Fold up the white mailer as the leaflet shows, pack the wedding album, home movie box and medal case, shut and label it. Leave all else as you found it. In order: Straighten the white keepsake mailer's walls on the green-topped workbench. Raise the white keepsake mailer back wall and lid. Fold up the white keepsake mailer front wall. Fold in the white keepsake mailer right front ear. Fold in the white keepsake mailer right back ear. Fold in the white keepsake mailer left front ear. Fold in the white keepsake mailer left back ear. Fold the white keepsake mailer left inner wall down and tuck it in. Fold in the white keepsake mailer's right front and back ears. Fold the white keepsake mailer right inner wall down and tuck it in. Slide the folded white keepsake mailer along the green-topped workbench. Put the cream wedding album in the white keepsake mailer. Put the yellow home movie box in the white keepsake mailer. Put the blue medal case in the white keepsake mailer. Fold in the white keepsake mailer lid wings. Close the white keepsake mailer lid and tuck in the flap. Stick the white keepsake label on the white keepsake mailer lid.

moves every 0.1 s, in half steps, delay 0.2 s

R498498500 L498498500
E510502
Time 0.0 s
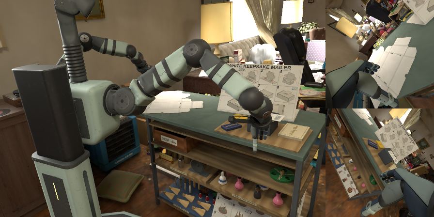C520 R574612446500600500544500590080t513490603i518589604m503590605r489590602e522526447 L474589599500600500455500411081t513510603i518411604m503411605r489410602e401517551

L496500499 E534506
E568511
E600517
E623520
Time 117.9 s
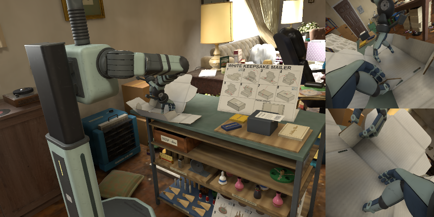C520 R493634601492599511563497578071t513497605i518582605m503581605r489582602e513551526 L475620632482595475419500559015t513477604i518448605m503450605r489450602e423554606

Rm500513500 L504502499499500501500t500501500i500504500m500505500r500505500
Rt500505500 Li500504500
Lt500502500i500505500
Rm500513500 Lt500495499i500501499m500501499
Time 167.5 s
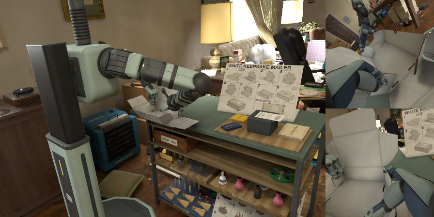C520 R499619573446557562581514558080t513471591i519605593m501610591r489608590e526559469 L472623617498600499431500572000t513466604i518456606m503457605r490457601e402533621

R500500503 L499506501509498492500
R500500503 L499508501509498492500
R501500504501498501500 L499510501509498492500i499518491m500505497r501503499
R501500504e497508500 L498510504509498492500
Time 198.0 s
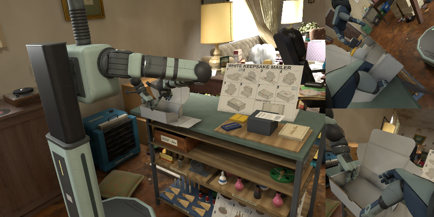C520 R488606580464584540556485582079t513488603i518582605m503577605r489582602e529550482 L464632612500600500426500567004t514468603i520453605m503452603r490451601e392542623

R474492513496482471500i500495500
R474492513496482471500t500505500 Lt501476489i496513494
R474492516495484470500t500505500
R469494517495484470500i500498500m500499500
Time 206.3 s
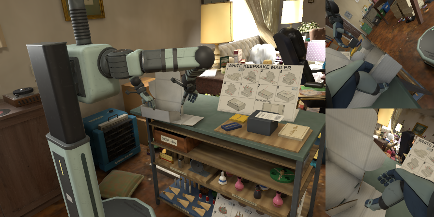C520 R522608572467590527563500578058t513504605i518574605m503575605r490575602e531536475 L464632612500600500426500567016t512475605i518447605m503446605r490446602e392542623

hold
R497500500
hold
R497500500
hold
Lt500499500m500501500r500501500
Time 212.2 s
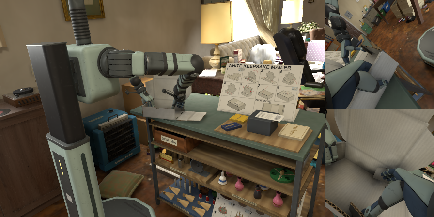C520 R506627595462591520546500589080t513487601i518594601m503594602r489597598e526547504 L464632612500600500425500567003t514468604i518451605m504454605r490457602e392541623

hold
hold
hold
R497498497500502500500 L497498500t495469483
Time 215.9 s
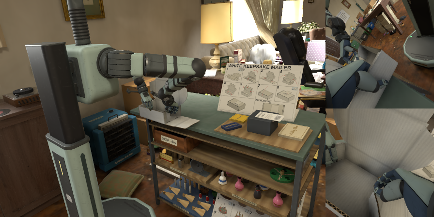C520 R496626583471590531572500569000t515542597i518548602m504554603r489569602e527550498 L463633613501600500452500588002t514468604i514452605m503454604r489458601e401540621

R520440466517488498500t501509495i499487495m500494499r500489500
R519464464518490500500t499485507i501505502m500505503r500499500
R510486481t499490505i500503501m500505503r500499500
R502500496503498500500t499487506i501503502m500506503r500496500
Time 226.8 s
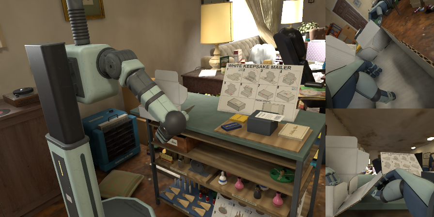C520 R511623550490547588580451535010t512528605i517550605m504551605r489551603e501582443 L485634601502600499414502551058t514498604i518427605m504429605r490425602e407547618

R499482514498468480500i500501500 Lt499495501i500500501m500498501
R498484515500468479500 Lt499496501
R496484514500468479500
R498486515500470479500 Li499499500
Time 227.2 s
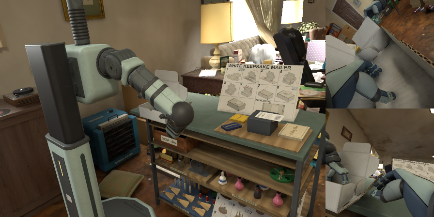C520 R510619553477551583561441553010t512528605i518550605m504551605r489551603e507575443 L485634601502600499414502552058t514498604i518427605m503428604r490425602e407547618

R496486517500468479500 L487532501t499496500
R496486520501468480500
R496486520503468479500i500502501
R497488521503468479500
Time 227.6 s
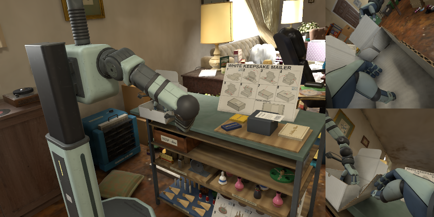C520 R509616555467555577536433564010t512528605i518550605m504551605r489551603e512570446 L485634601502600499414502552059t514499604i518427606m503428605r490425602e407547618

R496488522504468480500
R496490522504468480500
R497490524504468480500
R497492524505468479500e515500538
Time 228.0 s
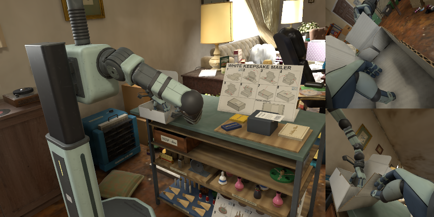C520 R508613558460559570513428568010t512528605i517551606m504551605r489551603e516568451 L485634601502600499414502552059t514499604i518427605m503427605r490425602e407547618

R496492525505468479500
R494492527505468479500i501501500
R494492529505470479500
R493494531508470479500
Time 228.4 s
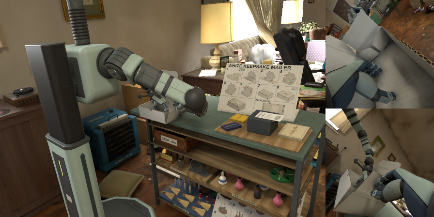C520 R507611563453564561483425564010t512528605i517551606m504551605r489551603e520568459 L485634601502600499414502552059t514499604i518427605m503427605r490425602e407547618

R494496529507472481500i500502500
R496496520504482486500
R500498508i499500500
Rm499501501
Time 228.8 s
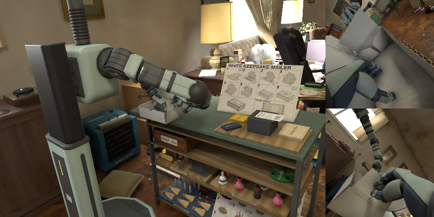C520 R506610569450568554458426553010t512528605i518551605m504550605r489551603e524565471 L485634601502600499414502552059t514499604i518427605m503427605r490425602e407547618

Ri500499500
Ri500499500
hold
R498502504m500501500
R500504506
hold
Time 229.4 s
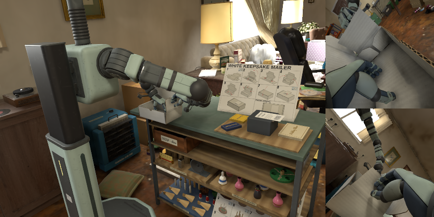C520 R506609570450569553455427552010t512528605i518551605m503550606r489551603e524564473 L485634601502600499414502552059t514499604i518427605m503427605r490425602e407547618

hold
hold
R500502503500498500500t500497500i500503500m500503500r500502500
R501504504t500494500i500506500m501508500r500506500
R500506506501498501500t500491500i500509500m501512499r500508499
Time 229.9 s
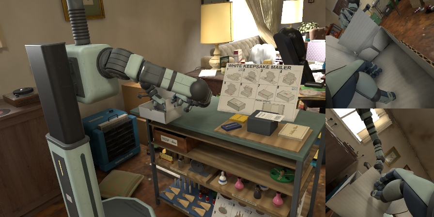C520 R506610570450569553455427552010t512528605i518551605m503551605r489551603e524564473 L485634601502600499414502552059t514499604i518427605m503427605r490425602e407547618

R500506506503498500500t500489500i500511500m501514499r500509500
R500506506t500489500i500511500m500517499r500510500
R500506506501498499500i500509500m500513499r500509500
R501506504i500506500m500506500
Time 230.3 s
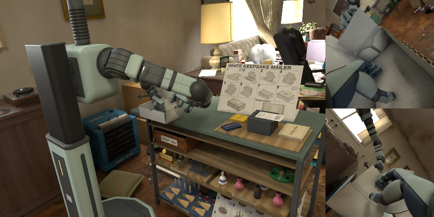C520 R506611571449568553455427550029t512519605i518559605m504562604r489559602e524565475 L485634601502600499414502552059t514499604i518427605m503427605r490425602e407547618

R501506504500498500500i500502500
R501506504501498501500m499499501
R500506506m499498501
R500506506501498499500m499497501
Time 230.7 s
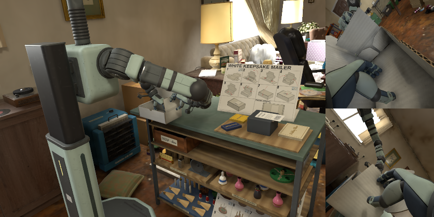C520 R506612571449568553454426549046t512512605i518568605m504573604r489568602e524565477 L485634601502600499414502552059t514498604i518427605m503427605r490425602e407547618

R498506507m500497501
R485508519497500497500m500497501
R470512530493500493500m500498500
R467514532484500485500
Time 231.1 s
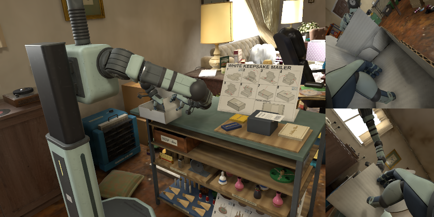C520 R506613572448567553453426547045t512511605i518568605m503570605r489568602e524566478 L485634601502600499414502552059t514498604i518427605m503427605r490425602e407547618

R472514528476500476500
R479514522473500473500i500501500e510474523
R485512516472500472500i500501500e509474525
R491510511472500472500m501501500
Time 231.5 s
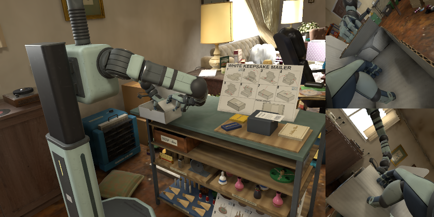C520 R501616577455577545446436555043t512511605i518567605m503567605r489568602e525563483 L485634601502600499414502552059t514499604i518427605m503427605r490425602e407547618

R491512508472500472500
R493514507472500474500t500501499m500501501
R493514507472500474500
R495514507470500473500
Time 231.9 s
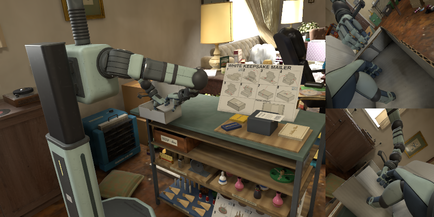C520 R499618579473592528435461565044t512510605i518568605m504567605r489568602e527557488 L485634601502600499414502552059t514499604i518427605m503427605r490425602e407547618

R497514505474500475500t501501500
R500514503483500483500
hold
Rt500503500m500503502
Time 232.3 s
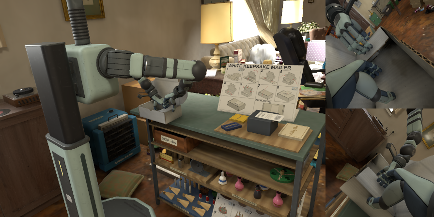C520 R498620580489599512430484570044t512510604i518568605m504566605r489568602e527551497 L485634601502600499414502552059t514498604i518427605m503427605r490425602e407547618

Rm500504502
Rt500504500
Rt500502500i500498500m500500501r500498500
R499520501497500500500t500501500i500495500m499496501r500495500
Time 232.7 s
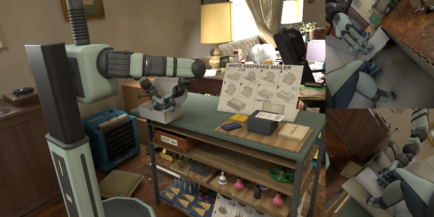C520 R498621579494600507430491571044t513510604i518568605m504566605r489568602e527550498 L485634601502600499414502552059t514498604i518426605m503427605r490425602e407547618

R499530501496500498500
R503538497493500495500i500498500m499499501r500495500
R506546495492502494500t501516499i500495499m500500501r500496500
R506544497493502495500t502526496i500489498m500496500e492520509
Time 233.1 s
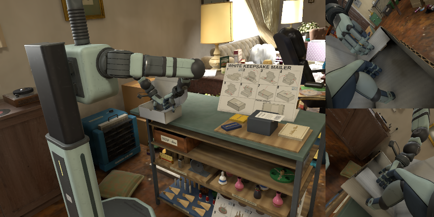C520 R498621580495600507429491570043t513507604i518564605m504563604r489564602e526550499 L485634601502600499414502551059t513497604i518426605m503426605r490425602e407547618

R504530499495500497500t501516498i500493499m500497500r500498500e492516509 Lt499497501
R500528500495500497500t500516497i500492499m500495499r500497500
R499528501496500496500t501515497i499492499m500495500r500495500 Li500499500
R497520503497500497500t501517496i499492498m500494499r500495500
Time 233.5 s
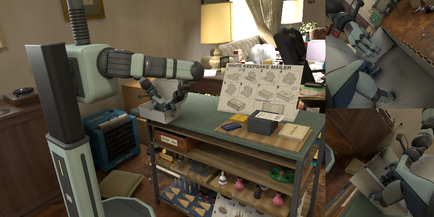C520 R500629578498600502430497571027t513519604i518557604m503560604r489560602e525553501 L485634601502600499414502552059t514499604i518427605m503428605r490425602e407547618

Rt501514497i500495499r500495500
Rt501509498i500498500m500499500
Rt501506499i500500501m500501501r500498499
Rt501508498i500499500
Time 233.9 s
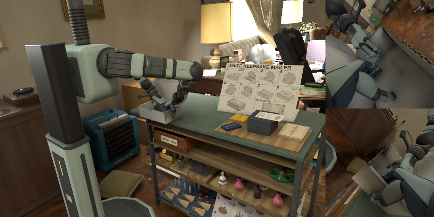C520 R500631578501600500430500571021t513521604i517554604m503556604r489555602e525554502 L485634601502600500414502552059t514499604i518427605m503428605r490425602e407547618

Rt502518495i500493498m500497499r500497499
R499506501t503525492i500489496m500494498r500498500
R500506500t503525492
R501506499t503527490i499487496m500494498r501497499
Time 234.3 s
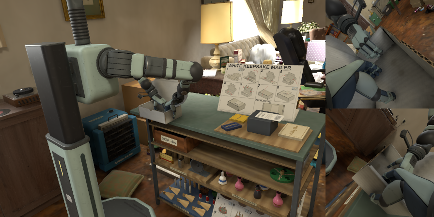C520 R500632578501600500430500571022t513520604i518554604m503556604r489555602e525554503 L485634601502600500414502552059t514499604i518427605m503428605r490425602e407547618

R503506497t503528490i499486496m501493498r501496499
R503506497t503528489
R504508496t503528489i500484494
R504508496t503528488m500493497r500496499
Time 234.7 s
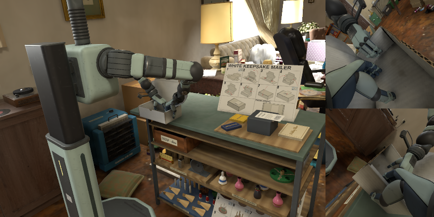C520 R500632578500600501429500571019t513523604i517554605m503555605r490555602e525554502 L485634601502600500414502551059t514499604i518427605m503428605r490425602e407547618

R504506496t503529488i500482494m500490497r500495499
R503506497
R501504499
Rt503523489i497486494m500494498r500498499
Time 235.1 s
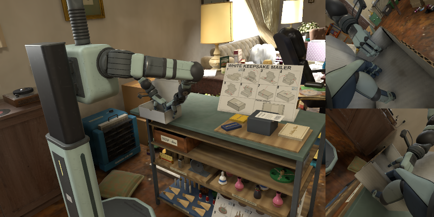C520 R502632577501600500430500571004t513531602i519547603m504549603r490551601e525554501 L485634601502600500414502552059t514499604i518427605m503428605r490425602e407547618

hold
hold
hold
hold
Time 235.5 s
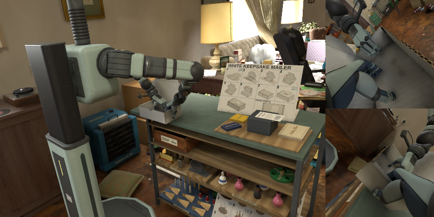C520 R501632576500600500430500571004t512531602i514547604m503548603r490550601e525554501 L485634601502600500414502551059t514499604i518427605m503428605r490425602e407547618

hold
L487486501
L487440501e474466516
L495400497499494496500t500499500m500499500e461448519
Ri503485493m501493497r500499500 L489392488499486493500
L485414481499476490500
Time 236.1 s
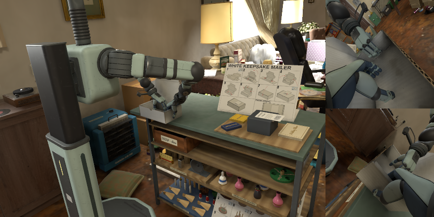C520 R501632577500600500429500571004t512531602i514547604m503548603r490549601e525554501 L484629601501600499414501551057t513496605i518426605m503426605r490425602e405543619

L483444475498470489500
Rt502523489i496487494 L482464473496466487500
L480472472498464486500
L480480472499464487500
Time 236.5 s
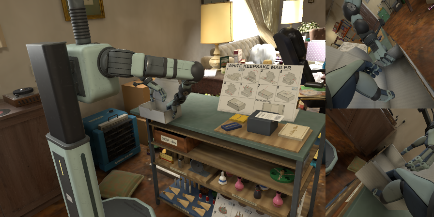C520 R502632577500600500430500571003t514531602i522547604m504548603r490549601e525553501 L482611597507600499407507537057t513496605i518426605m503425605r490425602e394534623

L480484472498466489500
L483486469498466489500
L488488465499466487500
Ri500485494m499492496r500498499 L494492457498464489500e523520498
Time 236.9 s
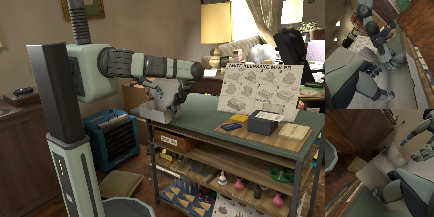C520 R501632577500600500429500571004t513531602i516547604m504548604r490550601e525553501 L478606592517599500402517511057t513496605i518426605m503425605r490425602e387535624

L503496446498464491500e556520490
L522504429500470494500e603518475
L541514417500478497500
L548534419500486500500
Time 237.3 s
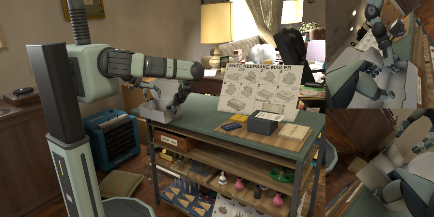C520 R501632577500600500429500571004t512531602i515547604m503548604r489549601e525553501 L477605583524597504404524485057t513496605i518426605m503425605r490425602e392538623

L544546429500490503500
L523534460
Rt504522490i502484492 L505512485500498500500
hold
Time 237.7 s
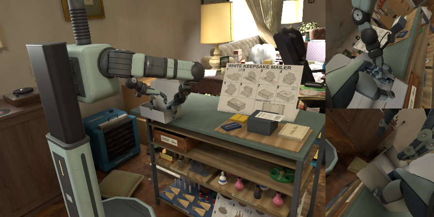C520 R501632577500600500429500571003t512532602i514547604m502548603r489549601e525553501 L485610568524597507407524474057t513496605i518426605m503425605r490425602e418545612

hold
Ri499487494m501492496
hold
R501504501 L503500506
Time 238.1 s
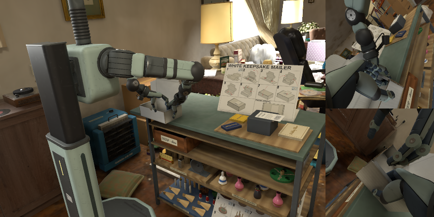C520 R502632577500600500430500571003t513531603i519547604m503547603r489548600e525553501 L487613565523597507407524472057t513496605i518426605m503425605r490425602e420547610

R509502510500498500500 L511500515
R517502519500496500500 L516502524
R519502524 L517502525e489490512
R519502524500498500500t501522490i497487494m501492495 L517502525e490492509
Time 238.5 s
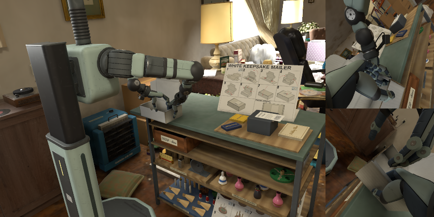C520 R502632578500600500429500571003t514531603i520547604m503547603r489548600e525553502 L488613566523597507407524472057t513496605i518426605m503425605r490425602e419546611

R517500522500496500500 L519502524e493494507
R515500516 L515502519
R508500509
hold
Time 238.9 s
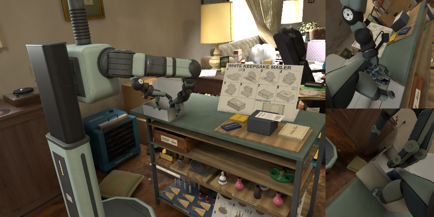C520 R507632584500600500427500568004t514531603i519547604m502547603r489548600e523552508 L493614572523597507407524472057t513496605i518426605m503425605r490425602e418544613

hold
L499498499
Rt500516494i498491496m501493496r500500501
Rt499512496i498493497m501494496
R499500499t499509497i499495498m501495497
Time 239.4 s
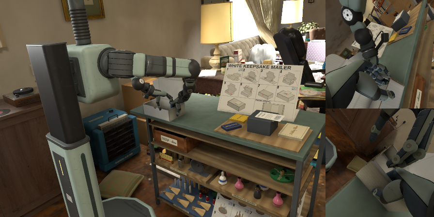C520 R507632584500600500427500568004t514531603i519547604m502547603r489549600e522552510 L493614573523597507407524472057t513496605i518426605m503425605r490425602e417543613

R499500499501500499500t499507498
Rt499506498m501496498
Rt499505498i500496498m501497498
Rt499507499i500494499m501496499
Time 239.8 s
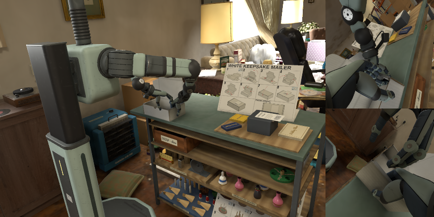C520 R507632584500600500427500568005t513530603i517548604m503548603r489549601e522552509 L493614573523597507407524472057t513496605i518426605m503425605r490425602e417543613

Rt499506499i500495499 L496504498
L495514497
Rt500506498 L493520495
L495522497
L496522498
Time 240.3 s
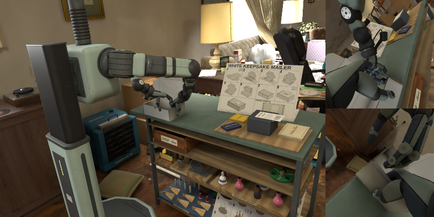C520 R507632584501600501427500568005t513530604i518548605m504548604r489549601e522552509 L493616572523597507407524472057t513496605i518426605m503425605r490425602e417544613

L499522499
L499522499
L497528500
L496530501
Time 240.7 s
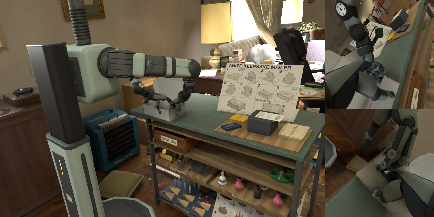C520 R507632584501600501427500568005t513530604i518548605m504548604r489549601e522552509 L493619572524597507407525472057t513496605i518426605m503425604r490425602e418545612

L497528503m500501503
hold
Lm500502505
hold
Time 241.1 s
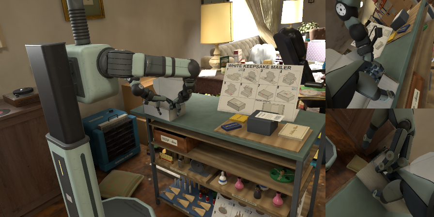C520 R507632584501600501427500568005t512529604i518548605m504548604r489549601e522552510 L493620572527596508408528472058t513496605i518426605m504424602r490425602e418545612

Rt501503499i500498499m500498499
Rt500501500i500501500m500501500
Rt500499500r500501500 L494526503498502510500m499502504
Ri500501500m500501500
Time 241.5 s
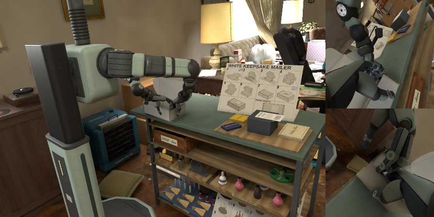C520 R507632584501600501427500568006t512529604i518548605m504548604r489549601e522552510 L493620572527596508408528472058t513496605i518426605m504425604r490425602e418545612

Rt500499500i500501500m500501500r500502500 Lm499502504
Ri500502500m500502500r500502500 Lm499503504
L496530504
Rt501500500 L494534505
L493540507e496522498
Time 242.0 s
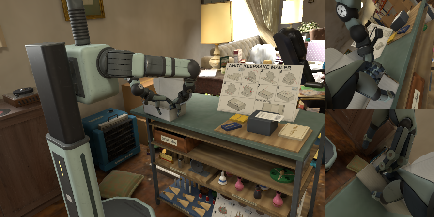C520 R507632584501600501427500568010t512527604i518550605m504549604r489550601e522552510 L493620572527596508408528473058t513496605i518426605m504424605r490425602e418545612

L492544509m498504503e496522498
L489544512m498505503
Rt500500499 L488544513
L489544512m498506504
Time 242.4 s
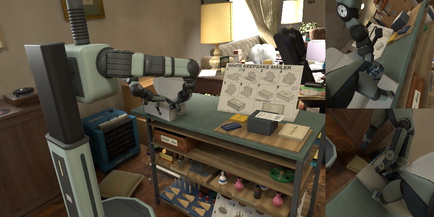C520 R507632584501600501427500568011t512526604i518551605m504551604r489551601e522552510 L493620572529595508409530473059t513496605i518426605m504423605r490425602e418545612

Ri500501500r500501500 Lm498507504
Rt500500501i500502500m500502501r500502500 Lm498508504
Rt500499501i500502500 Lm498509503
Ri500502500m500502501r500502501
Lm498510503
